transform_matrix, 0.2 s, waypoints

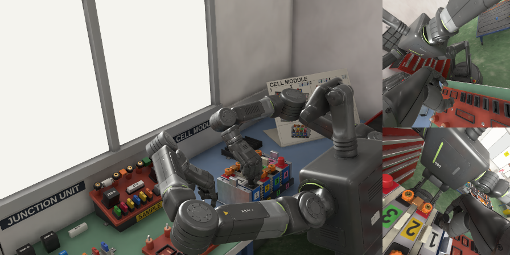R 342 89 977, 0 0 -100, -100 0 0, 5, tips 17 34 123, 15 64 124, 7 44 64, -10 42 57, -22 41 52. L 329 335 1003, 0 -1 -100, 76 65 0, 20, tips 15 -22 124, 15 -71 126, 7 -43 74, -10 -40 66, -22 -39 59. Base. Camera -412 1020 1724, 68 -61 -41, -69 -72 -8
right matrix: 0.003 -1.000 -0.001 0.342 -1.000 -0.003 0.004 0.089 -0.004 0.001 -1.000 0.977; gripper: 0.005; thumb: 0.017 0.034 0.123; index: 0.015 0.064 0.124; middle: 0.007 0.044 0.064; ring: -0.010 0.042 0.057; little: -0.022 0.041 0.052
left matrix: -0.648 0.762 -0.001 0.329 0.762 0.648 -0.005 0.335 -0.003 -0.005 -1.000 1.003; gripper: 0.020; thumb: 0.015 -0.022 0.124; index: 0.015 -0.071 0.126; middle: 0.007 -0.043 0.074; ring: -0.010 -0.040 0.066; little: -0.022 -0.039 0.059
base: 0.000 0.000 0.000

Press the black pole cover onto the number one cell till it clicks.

right matrix: 0.004 -1.000 -0.001 0.340 -1.000 -0.004 0.004 0.089 -0.004 0.001 -1.000 0.970; gripper: 0.000; thumb: 0.022 0.073 0.102; index: 0.023 0.026 0.103; middle: 0.007 0.045 0.063; ring: -0.010 0.043 0.056
left matrix: -0.648 0.762 -0.001 0.328 0.762 0.648 -0.005 0.335 -0.003 -0.005 -1.000 1.003; index: 0.015 -0.072 0.126; little: -0.021 -0.039 0.059
